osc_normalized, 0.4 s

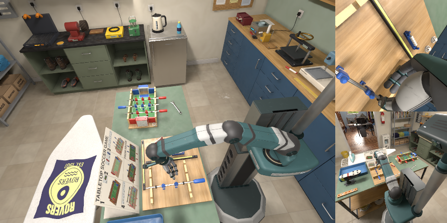R 87 -561 126, 61 34 -72, -80 27 -54, 18, tips 15 30 124, 21 63 125, 4 63 125. Base. Camera 458 -587 1053, -68 3 -74, 9 100 -4

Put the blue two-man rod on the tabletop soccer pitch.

[0.097, 0.151, 0.008, 0.000, -0.004, 0.054, 0.47, 0.001, -0.026, 0.000, -0.005, 0.024, 0.000, 0.000, 0.020, -0.005, -0.002, 0.000, 0.000]
